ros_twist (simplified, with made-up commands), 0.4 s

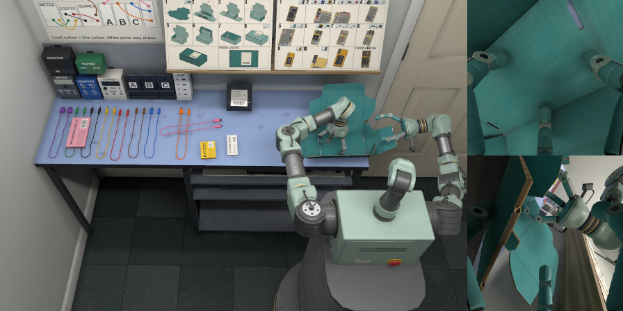R 562 -167 889, -3 97 -24, -1 24 97, 115, tips 0 -67 146, 56 32 146, -56 32 146. L 560 24 817, 0 -1 -100, 9 100 -1, 93, tips 0 55 147, 47 -27 147, -47 -27 147. Base. Camera -622 443 2421, 57 1 -82, 1 -100 -1

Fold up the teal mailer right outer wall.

right_twist: {linear: {x: -0.002, y: 0.076, z: 0.043}, angular: {x: 0.34, y: 0.01, z: 0.00}}
right_gripper: {position: 0.113}
right_thumb: {thumb_x: 0.000, thumb_y: 0.005, thumb_z: 0.000}
right_index: {index_x: 0.000, index_y: 0.000, index_z: 0.000}
right_middle: {middle_x: 0.000, middle_y: 0.000, middle_z: 0.000}
left_twist: {linear: {x: 0.000, y: 0.000, z: 0.000}, angular: {x: 0.00, y: 0.00, z: 0.00}}
left_gripper: {position: 0.094}
left_thumb: {thumb_x: 0.000, thumb_y: -0.003, thumb_z: -0.001}
left_index: {index_x: 0.002, index_y: 0.000, index_z: 0.000}
left_middle: {middle_x: -0.003, middle_y: -0.001, middle_z: -0.002}
cmd_vel: {linear: {x: 0.000, y: 0.000}, angular: {z: 0.000}}
